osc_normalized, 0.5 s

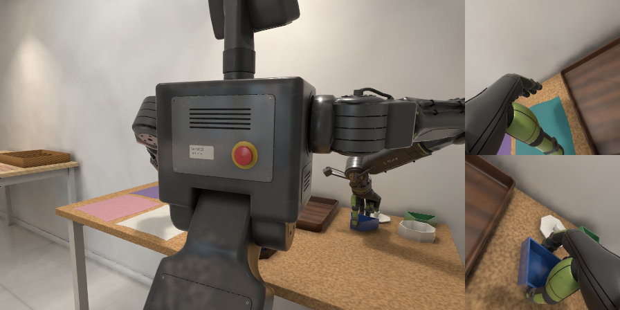R 512 -254 32, 0 0 -100, 94 -34 0, 68, tips 15 5 124, 24 88 125, 6 88 125, -10 40 58, -22 41 53. L 546 196 210, 0 0 -100, -100 0 0, 96, tips 15 12 123, 21 -106 124, 4 -106 125, -13 -107 122, -28 -104 102. Base. Camera -499 -218 386, 91 40 -14, 40 -91 1

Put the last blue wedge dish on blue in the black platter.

[-0.029, 0.054, 0.339, -0.008, 0.006, 0.025, -0.11, 0.000, 0.000, 0.000, 0.000, 0.000, 0.000, 0.000, 0.000, 0.000, 0.005, 0.006, -0.003, -0.003, 0.009, -0.011, 0.000, 0.000, 0.000, 0.000, 0.000, 0.000, -1.00, 0.000, 0.000, 0.000, 0.000, 0.000, 0.000, 0.000, 0.000, 0.000, 0.000, 0.000, 0.000, 0.000, 0.000, 0.000, 0.000, 0.000, 0.000]
